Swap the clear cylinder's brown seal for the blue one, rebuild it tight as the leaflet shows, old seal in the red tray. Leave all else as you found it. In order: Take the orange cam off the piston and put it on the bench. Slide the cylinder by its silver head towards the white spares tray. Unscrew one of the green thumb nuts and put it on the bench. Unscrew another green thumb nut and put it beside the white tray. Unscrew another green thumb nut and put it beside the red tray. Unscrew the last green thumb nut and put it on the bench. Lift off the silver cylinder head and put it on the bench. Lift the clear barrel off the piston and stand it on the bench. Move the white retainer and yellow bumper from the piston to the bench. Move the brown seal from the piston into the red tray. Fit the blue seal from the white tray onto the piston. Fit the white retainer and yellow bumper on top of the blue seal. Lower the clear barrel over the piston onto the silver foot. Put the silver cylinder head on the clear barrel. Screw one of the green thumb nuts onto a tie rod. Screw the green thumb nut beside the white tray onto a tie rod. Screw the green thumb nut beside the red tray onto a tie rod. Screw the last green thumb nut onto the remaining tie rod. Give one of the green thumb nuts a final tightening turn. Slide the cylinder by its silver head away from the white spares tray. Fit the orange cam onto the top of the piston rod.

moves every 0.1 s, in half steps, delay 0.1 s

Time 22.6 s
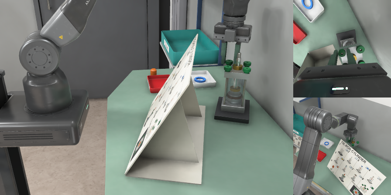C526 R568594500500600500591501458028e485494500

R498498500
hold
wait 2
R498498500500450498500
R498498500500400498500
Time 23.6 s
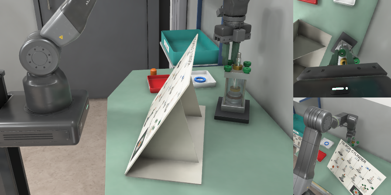C526 R568594500499600500588501547022e485494500

R498498500500382500500
R498498500500382500500
R498498500500380500500
R498498500500380500500
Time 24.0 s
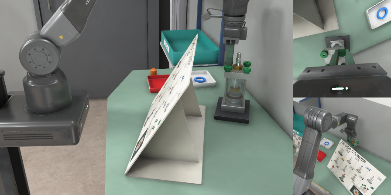C526 R568594500500600500519500598022e485494500

R498498500500380500500
R498498500500380500500
R498498500500380500500
R498498500500382500500
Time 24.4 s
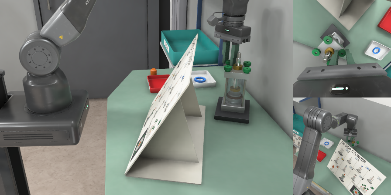C526 R568594500500600500435500576022e485494500

R498498500500382500500
R498498500500380500500
R498498500500380500500
R498498500500380500500
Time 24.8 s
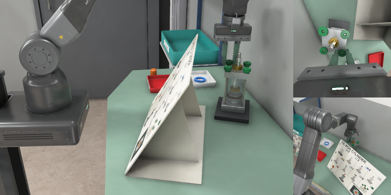C526 R568594500500600500400500496022e485493500

R498498500500380500500
R498498500500380500500
R498498500500380500500
R498498500500388500510
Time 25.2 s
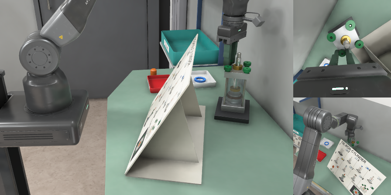C526 R568594500500600500441500419022e485493500

R498498500500422500506
hold
R498498500500536500500
R498498500500592500500
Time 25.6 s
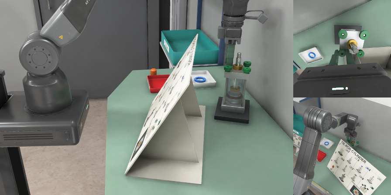C526 R568594500500600500479500402030e485493500

R498498500500616500500
R498498500500618500500
R498498500500618500500
R498498498500620500500
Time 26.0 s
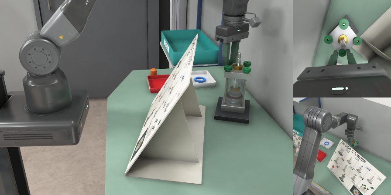C526 R568594501500600500413500451028e485493500

R498498498500620500500
R498498500500620500500
R498498500500620500500
R498500500500620500500
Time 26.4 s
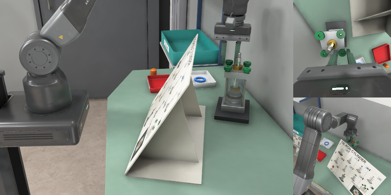C526 R568593500500600500407500538028e485493500

R498500500500618500500
R498498500500618500500
R498498498500620500500
R498498500500620500500
